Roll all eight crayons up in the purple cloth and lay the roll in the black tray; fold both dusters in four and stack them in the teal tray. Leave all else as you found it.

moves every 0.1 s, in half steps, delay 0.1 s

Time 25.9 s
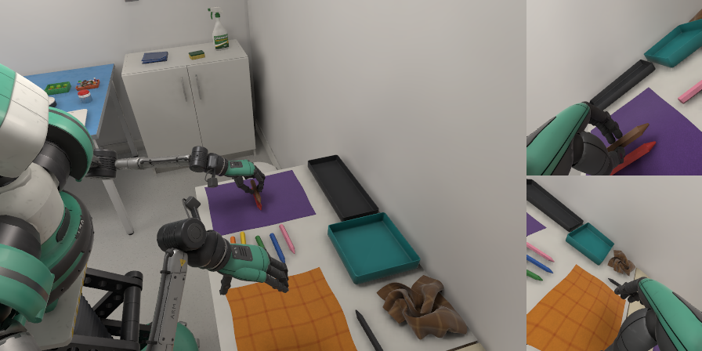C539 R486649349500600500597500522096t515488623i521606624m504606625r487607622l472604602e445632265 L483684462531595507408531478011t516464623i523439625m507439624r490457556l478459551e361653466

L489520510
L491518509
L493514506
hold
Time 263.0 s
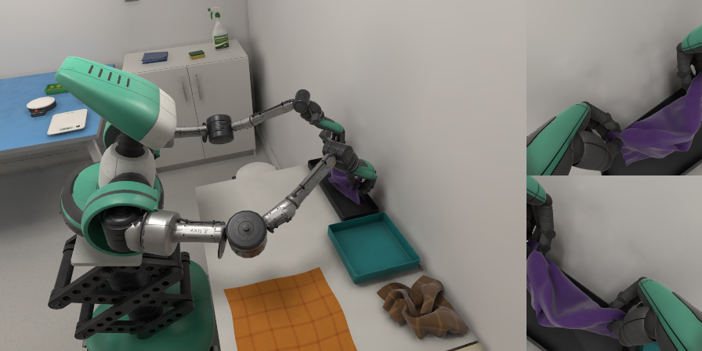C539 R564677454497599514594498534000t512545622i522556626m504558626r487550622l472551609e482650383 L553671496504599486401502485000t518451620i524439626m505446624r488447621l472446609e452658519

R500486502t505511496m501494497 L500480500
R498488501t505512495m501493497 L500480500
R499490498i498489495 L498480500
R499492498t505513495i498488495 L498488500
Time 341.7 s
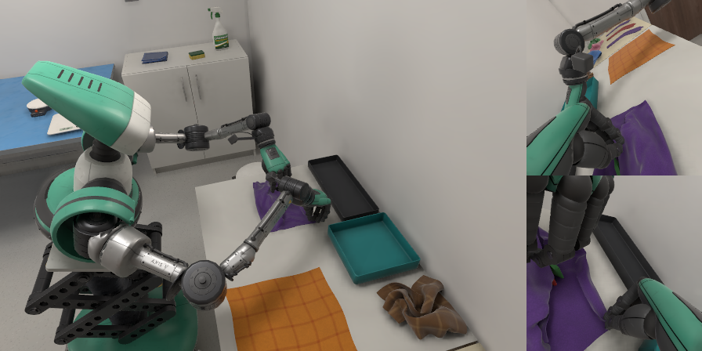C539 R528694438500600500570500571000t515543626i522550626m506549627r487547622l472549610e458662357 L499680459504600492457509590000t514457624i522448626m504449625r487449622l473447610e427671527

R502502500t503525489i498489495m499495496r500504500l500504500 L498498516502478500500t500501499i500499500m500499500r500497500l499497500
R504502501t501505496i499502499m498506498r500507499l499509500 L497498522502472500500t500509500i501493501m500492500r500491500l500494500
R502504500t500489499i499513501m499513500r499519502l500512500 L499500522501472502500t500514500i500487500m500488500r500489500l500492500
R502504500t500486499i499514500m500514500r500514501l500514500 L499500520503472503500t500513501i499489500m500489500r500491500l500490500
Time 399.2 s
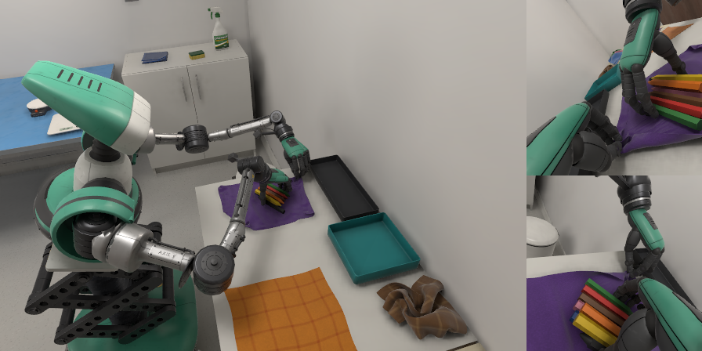C539 R498695468500600500568500574084t515498625i521597625m504598626r488595622l472593608e461664369 L521693492515594469459535585000t515455622i520444626m504447624r487451622l473448609e425673528

hold
hold
Rm500499500
hold
hold
hold
hold
hold
hold
hold
hold
Rt500508501i500495501
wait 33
Rt499507501
hold
hold
hold
Rt500507501
hold
hold
hold
hold
Rt501507501
hold
hold
hold
hold
hold
hold
Rt500507500
hold
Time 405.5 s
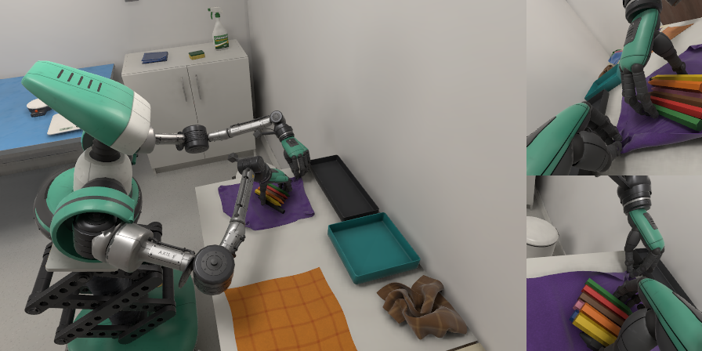C539 R498695468500600500568500574084t516498625i521597625m504598625r488595622l472593608e461664369 L521693492515594469459535585000t515455622i520444626m504447624r487451622l473448609e425673528

hold
hold
Rt499507501
hold
hold
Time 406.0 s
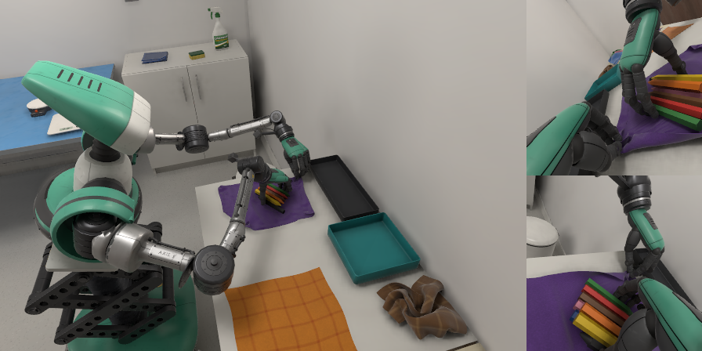C539 R498695468500600500568500574084t516498624i521597625m504598625r488595622l472593608e461664369 L521693492515594469459535585000t515455622i520444626m504447624r487451622l473448609e425673528

hold
Rt500507501
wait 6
R500498500
R500494500500502500500t501507501
R500490498500504500500
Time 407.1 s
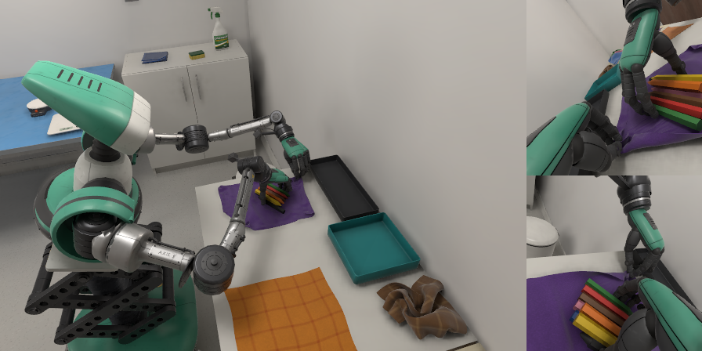C539 R498695468500600500568500574084t515498625i521597625m504598625r488595622l472593608e461664369 L521693492515594469459535585000t515455622i520444626m504447624r487451622l473448609e425673528

R500490498500506500500t501507501m500498500
R500494498500506500500
Ri500495501
Rt500505500
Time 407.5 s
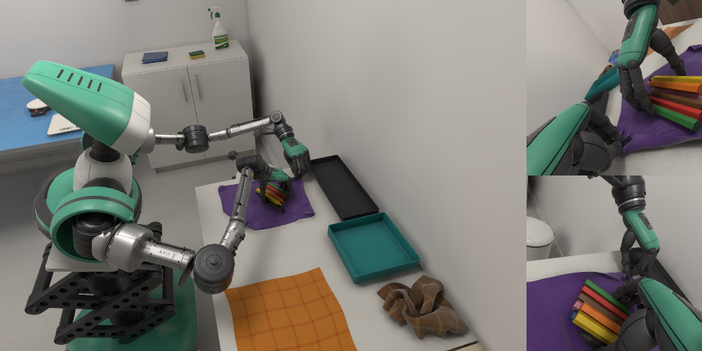C539 R498694467500600500570500571081t516500625i521595625m504597625r488594622l472593608e461663369 L521693492515594469459535585000t515455622i520444626m504447624r487451622l473448609e425673528

hold
R500500500
Rt500506500m500498500l500499500
Ri500495500
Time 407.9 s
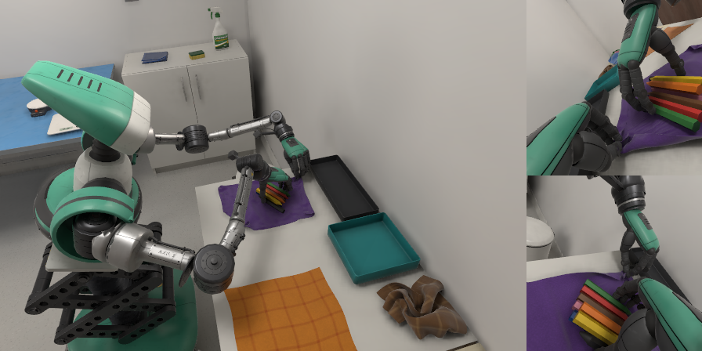C539 R498694467500600500571500571080t516501625i521595626m504596625r488594622l472593608e461663369 L521693492515594469459535585000t515455622i520444626m504447624r487451622l473448609e425673528

Rl500499500
Rt500507501i500494500m500498500
Rl500499501
Rt500508501m500497500
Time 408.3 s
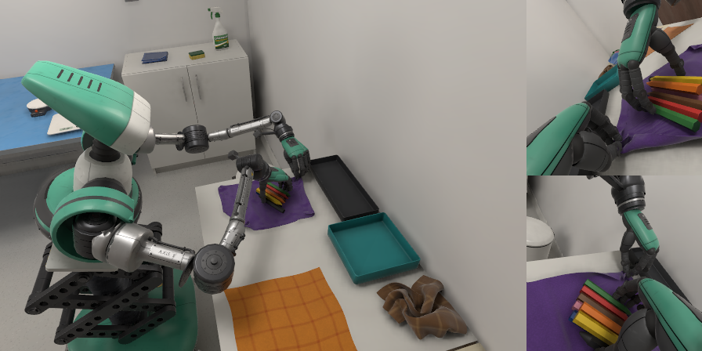C539 R498694467500600500571500571079t516501625i521594625m504596625r488594622l472592608e462663369 L521693492515594469459535585000t515455622i520444626m504447624r487451622l473448609e425673528

Rm500498500
hold
Ri499495501
Rt500507500
hold
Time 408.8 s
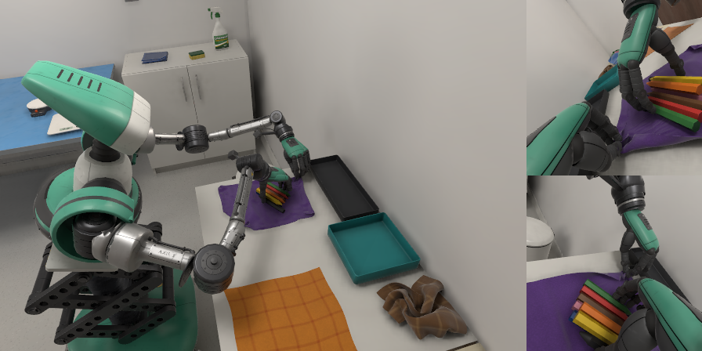C539 R498693467500600500571500571078t516501625i521594625m504595625r488594622l472591609e462663369 L521693492515594469459535585000t515455622i520444626m504447624r487451622l473448609e425673528

hold
hold
hold
hold
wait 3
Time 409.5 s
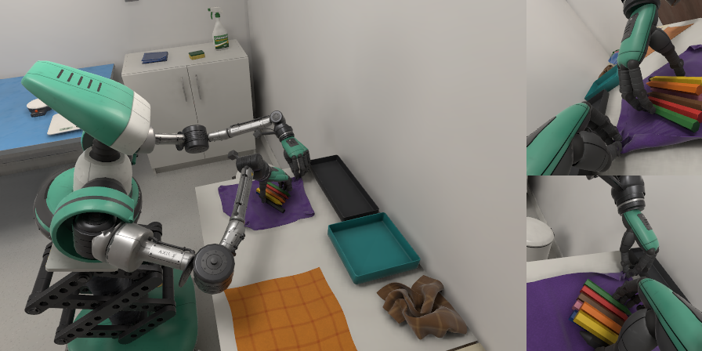C539 R498693467500600500570499571078t516502625i521594625m504595625r488594622l472591609e462663369 L521693492515594469459535585000t515455622i520444626m504447624r487451622l473448609e425673528

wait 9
Ri500495500
hold
hold
Rt499507500m500498500
hold
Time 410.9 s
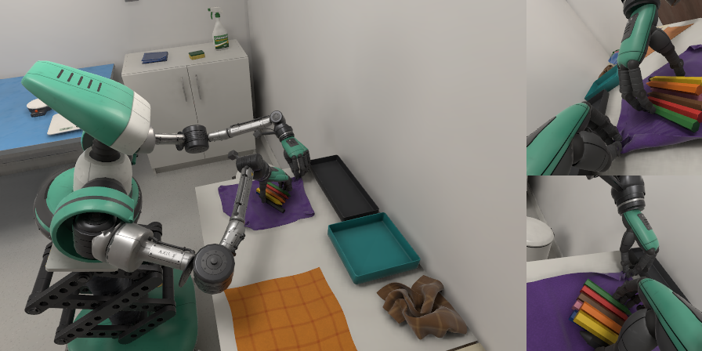C539 R498693467500600500571499571078t516502625i521594625m504595625r488594622l472591609e462663369 L521693492515594469459535585000t515455622i520444626m504447624r487451622l473448609e425673528

hold
hold
Rt500506501
hold
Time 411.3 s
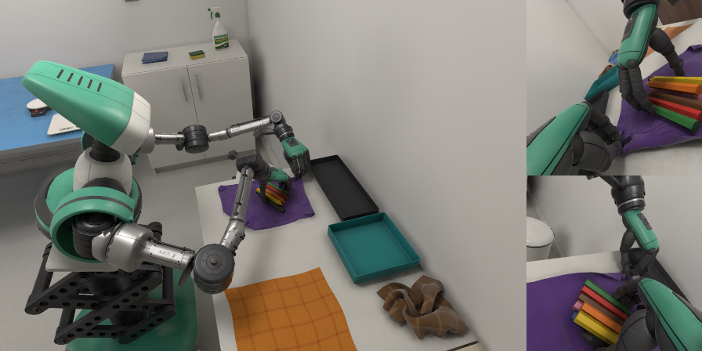C539 R498693467500600500571499571077t515502624i521594625m504595625r488594622l472591609e462663369 L521693492515594469459535585000t515455622i520444626m504447624r487451622l473448609e425673528

hold
Rt501507500
hold
hold
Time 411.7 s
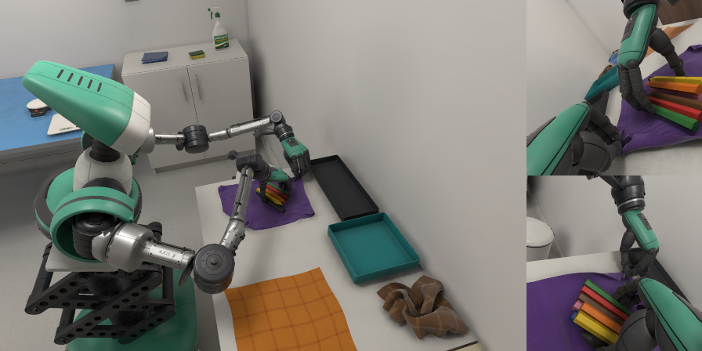C539 R498693467500600500571499571078t515502625i521594625m504595625r488594622l472591609e462663369 L521693492515594469459535585000t515455622i520444626m504447624r487451622l473448609e425673528

hold
hold
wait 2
R504502499500508500500
R507502496500518500500
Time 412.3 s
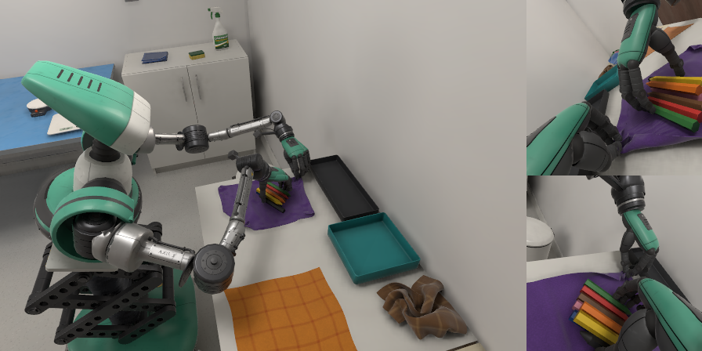C539 R498693467500600500570499571077t516502624i521594625m504595625r488594622l472591609e462663369 L521693492515594469459535585000t515455622i520444626m504447624r487451622l473448609e425673528

R510502494498522500500t500508501i500494501m500497500l500498500
R509502496498522500500
R509502496500522500500l500499500
R510502494500522500500m500497500
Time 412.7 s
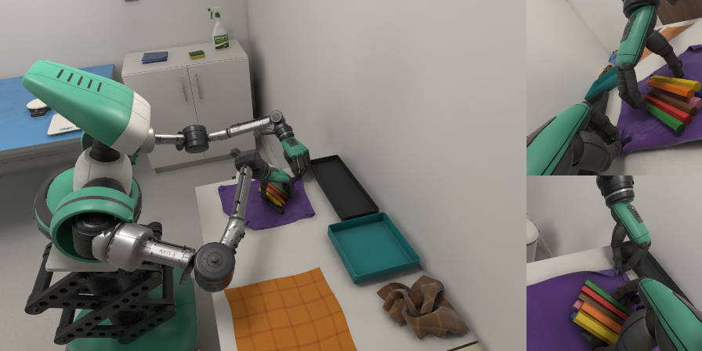C539 R500693467501600500580500560077t516502625i521594625m504595625r488594622l472589609e462663370 L521693492515594469459535585000t515455622i520444626m504447624r487451622l473448609e425673528

R510502494500522502500
R510502494500522502500
R510502494498522500500
R510502494498522500500
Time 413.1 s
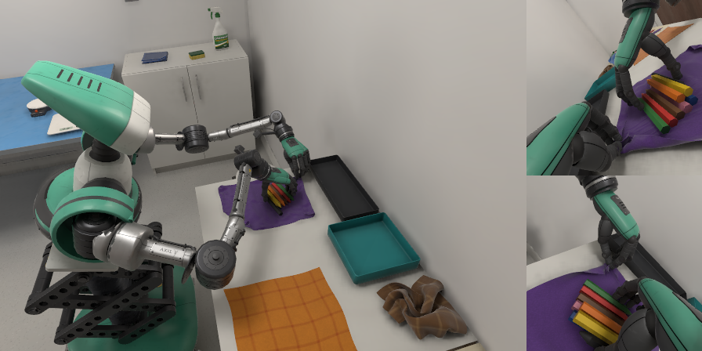C539 R502693466500600501589500546077t516502625i521593625m504594625r488594622l472589609e462663372 L521693492515594469459535585000t515455622i520444626m504447624r487451622l473448609e425673528

R510504494500522500500e504494511
R510504494500522500500
R510504494500522500500
R507504496498522500500
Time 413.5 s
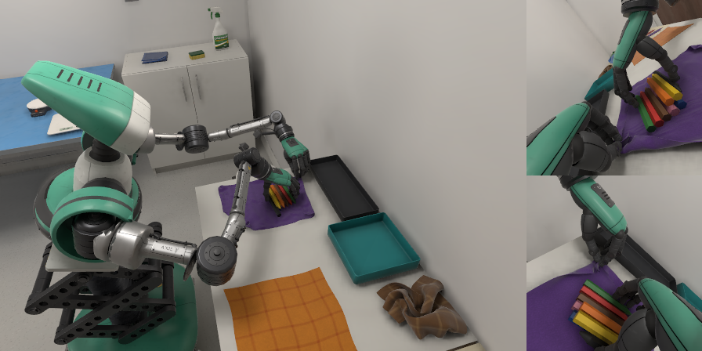C539 R504693464500600501595500531077t516502625i521593625m504594625r488594622l472589609e463662374 L521693492515594469459535585000t515455622i520444626m504447624r487451622l473448609e425673528

R505506497498514501500
R505510497
hold
hold
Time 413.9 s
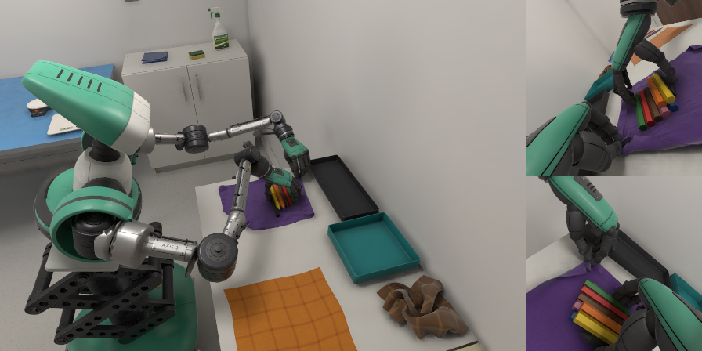C539 R505694464500600500598500521076t516503625i521593625m504594625r488594622l472589609e463662376 L521693492515594469459535585000t515455622i520444626m504447624r487451622l473448609e425673528

Ri500494500
hold
Rt500504500i500496500m500499500l500499500
Rm500498500
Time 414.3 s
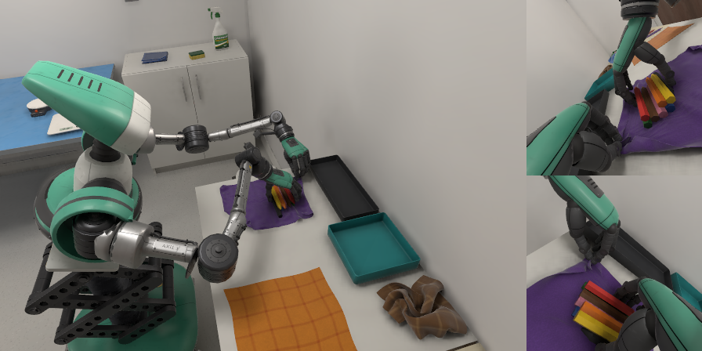C539 R506695463500600500598500521068t516507625i521589625m504592625r488594622l472589609e463663376 L521693492515594469459535585000t515455622i520444626m504447624r487451622l473448609e425673528

Rt500504499i500496500l500499500
Rm500498500l500499500
Rt500505500i500495500m500498500l500498500
Rt500506500i500494500m500497500l500497500
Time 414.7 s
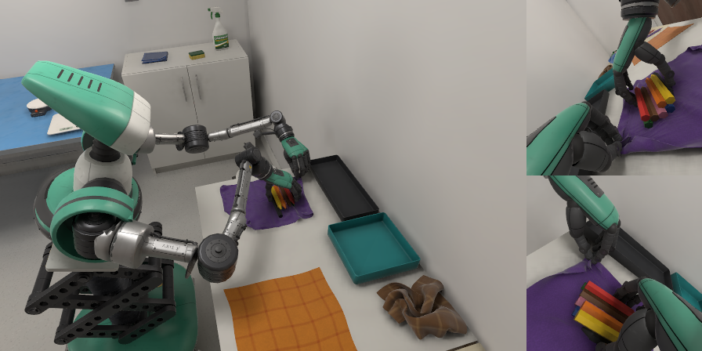C539 R506695464500600500598500521066t515508624i521588625m504590625r488594622l472587609e463663376 L521693492515594469459535585000t515455622i520444626m504447624r487451622l473448609e425673528

Rt500507500m500497500
Ri500495500l500498500
Rt500507500i500495500m500498500l500498500
Rm500498500
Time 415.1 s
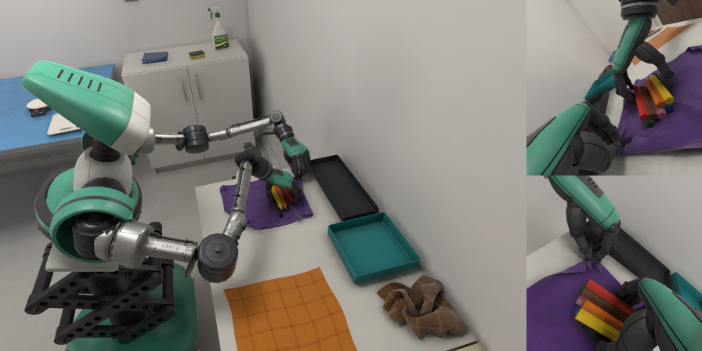C539 R506695464500600500598500521061t515510625i521585625m504587625r488594622l472585609e463663376 L521693492515594469459535585000t515455622i520444626m504447624r487451622l473448609e425673528

Ri500495500m500498500
Rl500498500
hold
Rt499499500i500499500m500498500r500490500l500503500
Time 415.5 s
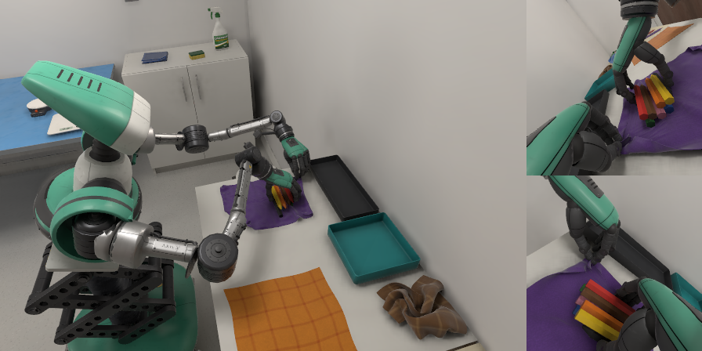C539 R505694464500600500598500521059t516511625i521584625m504585625r488594622l472583609e463662376 L521693492515594469459535585000t515455622i520444626m504447624r487451622l473448609e425673528

hold
Rr500492500
hold
hold
